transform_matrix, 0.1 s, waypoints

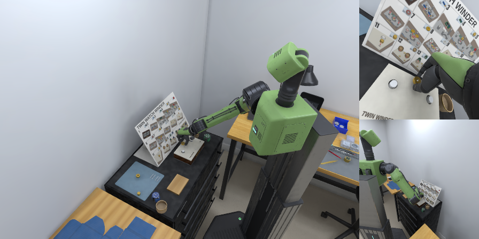R 340 -430 948, 1 -2 -100, 67 -74 2, 14, tips 14 26 125, 15 65 126, 7 45 69, -10 42 62. Base. Camera 637 688 2147, -18 -73 -66, -97 22 2
matrix: 0.741 0.671 0.006 0.340 0.671 -0.741 -0.024 -0.430 -0.011 0.022 -1.000 0.948; gripper: 0.014; thumb: 0.014 0.026 0.125; index: 0.015 0.065 0.126; middle: 0.007 0.045 0.069; ring: -0.010 0.042 0.062
base: 0.000 0.000 0.000

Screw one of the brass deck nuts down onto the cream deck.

matrix: 0.741 0.671 0.005 0.340 0.671 -0.741 -0.021 -0.430 -0.011 0.019 -1.000 0.948; gripper: 0.017; thumb: 0.012 0.024 0.125; index: 0.018 0.067 0.126; middle: 0.007 0.045 0.068; ring: -0.010 0.042 0.061
